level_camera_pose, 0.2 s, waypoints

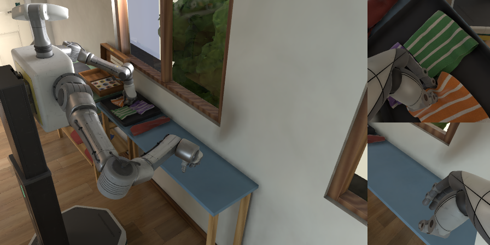R 40 994 1122, -22 97 15, 56 0 83, 30, tips 15 27 134, 26 74 136, 7 74 135, -11 43 71. L -348 1107 1867, -32 86 40, -53 -51 68, 0, tips 16 -36 134, 26 -51 135, 6 -52 136, -11 -46 60. Base. Camera 1137, 1 56 83, 100 -3 0
R510749530478597515556500583030t500500500i500500500m500500500r500500500 L413777717468586540447449568000t500500500i500500500m500500500r500500500 B500500500

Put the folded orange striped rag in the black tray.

R510749530478596515556500583030m499501501 Lt500495498i500496500m501497498r500501504
